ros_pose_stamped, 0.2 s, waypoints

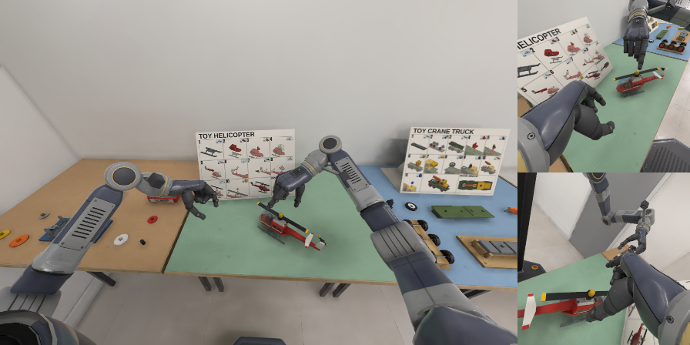R 486 -57 152, -23 26 -94, -41 85 33, 71, tips 15 -12 123, 15 105 124, 6 43 75, -10 40 66, -21 39 60. L 449 176 166, -24 -45 -86, -85 52 -3, 23, tips 16 -20 124, 15 -74 125, 7 -43 74, -10 -40 66, -21 -39 59. Base. Camera 119 5 600, 76 4 -64, 5 -100 0
right_pose: {position: {x: 0.4864, y: -0.0573, z: 0.1517}, orientation: {x: 0.227, y: -0.958, z: -0.153, w: 0.082}}
right_gripper: {position: 0.0710}
right_thumb: {thumb_x: 0.0154, thumb_y: -0.0117, thumb_z: 0.1229}
right_index: {index_x: 0.0151, index_y: 0.1053, index_z: 0.1237}
right_middle: {middle_x: 0.0057, middle_y: 0.0433, middle_z: 0.0749}
right_ring: {ring_x: -0.0101, ring_y: 0.0403, ring_z: 0.0661}
right_little: {little_x: -0.0215, little_y: 0.0393, little_z: 0.0600}
left_pose: {position: {x: 0.4489, y: 0.1764, z: 0.1659}, orientation: {x: 0.469, y: -0.843, z: 0.142, w: 0.222}}
left_gripper: {position: 0.0229}
left_thumb: {thumb_x: 0.0155, thumb_y: -0.0204, thumb_z: 0.1240}
left_index: {index_x: 0.0152, index_y: -0.0735, index_z: 0.1253}
left_middle: {middle_x: 0.0066, middle_y: -0.0431, middle_z: 0.0743}
left_ring: {ring_x: -0.0096, ring_y: -0.0404, ring_z: 0.0663}
left_little: {little_x: -0.0213, little_y: -0.0387, little_z: 0.0593}
base: {forward: 0.0000, left: 0.0000, turn_left: 0.000}

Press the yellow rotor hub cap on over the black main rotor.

right_pose: {position: {x: 0.4853, y: -0.0576, z: 0.1499}, orientation: {x: 0.235, y: -0.960, z: -0.148, w: 0.031}}
right_gripper: {position: 0.0487}
right_thumb: {thumb_x: 0.0154, thumb_y: 0.0053, thumb_z: 0.1249}
right_index: {index_x: 0.0151, index_y: 0.0883, index_z: 0.1257}
right_middle: {middle_x: 0.0057, middle_y: 0.0432, middle_z: 0.0748}
right_ring: {ring_x: -0.0101, ring_y: 0.0395, ring_z: 0.0663}
right_little: {little_x: -0.0211, little_y: 0.0394, little_z: 0.0600}
left_gripper: {position: 0.0232}
left_thumb: {thumb_x: 0.0157, thumb_y: -0.0207, thumb_z: 0.1240}
left_index: {index_x: 0.0153, index_y: -0.0733, index_z: 0.1252}
left_middle: {middle_x: 0.0066, middle_y: -0.0435, middle_z: 0.0740}
left_ring: {ring_x: -0.0096, ring_y: -0.0404, ring_z: 0.0664}
left_little: {little_x: -0.0207, little_y: -0.0388, little_z: 0.0587}
